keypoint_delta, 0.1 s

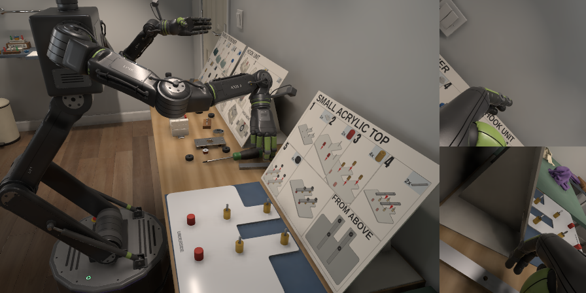R 146 493 884, 0 100 -2, 6 -2 -100, 35, tips 15 22 124, 24 72 125, 6 72 125, -10 40 66, -21 39 60. L -91 177 1411, 64 -7 -76, -76 4 -64, 96, tips 15 12 123, 21 -106 124, 4 -106 125, -13 -107 122, -28 -104 102. Base. Camera 544, 0 47 88, 100 0 0

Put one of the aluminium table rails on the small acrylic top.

R504522499500500501500500501t500500500i500500500m500500500r500500499l500500500 L500500500 B500500500
